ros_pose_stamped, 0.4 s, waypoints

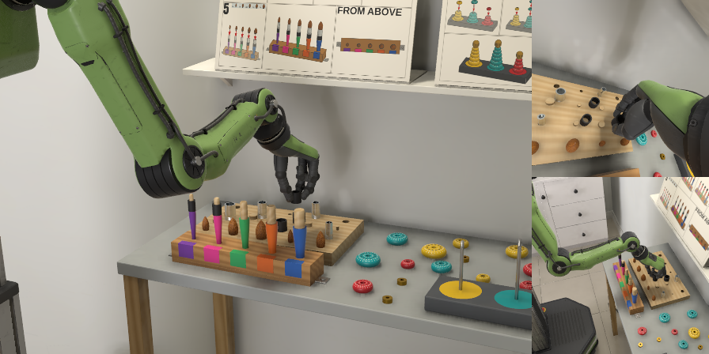R 545 -310 123, 0 0 -100, 89 -45 0, 12, tips 15 33 124, 24 60 126, 6 61 125, -10 41 59. Base. Camera -969 -985 707, 85 42 -31, 43 -90 -3
pose: {position: {x: 0.5451, y: -0.3104, z: 0.1227}, orientation: {x: 0.850, y: 0.526, z: 0.001, w: 0.001}}
gripper: {position: 0.0125}
thumb: {thumb_x: 0.0153, thumb_y: 0.0333, thumb_z: 0.1240}
index: {index_x: 0.0242, index_y: 0.0604, index_z: 0.1256}
middle: {middle_x: 0.0059, middle_y: 0.0612, middle_z: 0.1248}
ring: {ring_x: -0.0100, ring_y: 0.0408, ring_z: 0.0588}
base: {forward: 0.0000, left: 0.0000, turn_left: 0.000}

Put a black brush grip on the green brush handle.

pose: {position: {x: 0.4776, y: -0.2684, z: 0.1579}, orientation: {x: 0.833, y: 0.554, z: 0.000, w: -0.001}}
gripper: {position: 0.0000}
thumb: {thumb_x: 0.0162, thumb_y: 0.0495, thumb_z: 0.1190}
index: {index_x: 0.0222, index_y: 0.0511, index_z: 0.1226}
middle: {middle_x: 0.0055, middle_y: 0.0538, middle_z: 0.1217}
ring: {ring_x: -0.0100, ring_y: 0.0413, ring_z: 0.0572}
